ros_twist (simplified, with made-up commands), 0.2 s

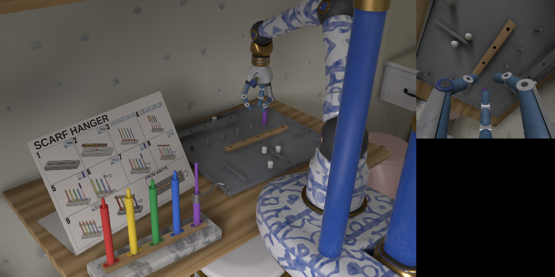R 547 -176 135, -1 1 -100, 100 9 -1, 33, tips 0 -24 147, 22 13 147, -21 12 146. Base. Camera -531 822 834, 70 -51 -49, -59 -81 0

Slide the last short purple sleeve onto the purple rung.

twist: {linear: {x: 0.121, y: -0.187, z: -0.058}, angular: {x: 0.00, y: 0.00, z: 0.00}}
gripper: {position: 0.033}
thumb: {thumb_x: 0.000, thumb_y: 0.000, thumb_z: 0.000}
index: {index_x: 0.000, index_y: 0.000, index_z: 0.000}
middle: {middle_x: 0.000, middle_y: 0.000, middle_z: 0.000}
cmd_vel: {linear: {x: 0.000, y: 0.000}, angular: {z: 0.00}}
